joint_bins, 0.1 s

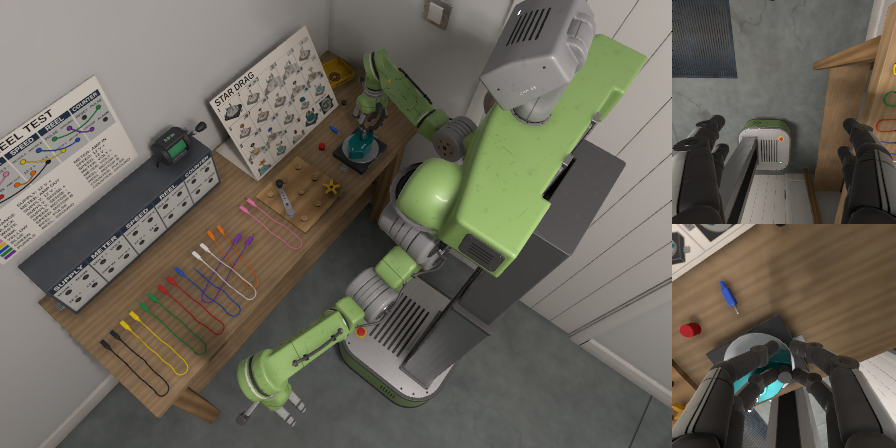R joints 10 -19 70 51 134 128 -119, 480 -266 83, 0 0 -100, -44 -90 0, 11, tips 18 -13 147, 18 14 147, -18 16 148, -18 -15 148. L joints 80 -23 72 67 112 157 -148, 150 567 152, 1 -1 -100, 100 0 1, 126, tips 18 74 147, 18 -74 147, -18 -74 147, -18 74 147. Torso joints 774. Base. Camera -26 639 1309, 26 -39 -88, -79 -62 4

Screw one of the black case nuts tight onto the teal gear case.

128 128 128 128 127 129 131 0 128 133 126 128 122 125 128 122 125 128 135 125 128 128 128 128 128 128 128 255 128 128 128 128 128 128 128 128 128 128 128 128 128 128 128 128
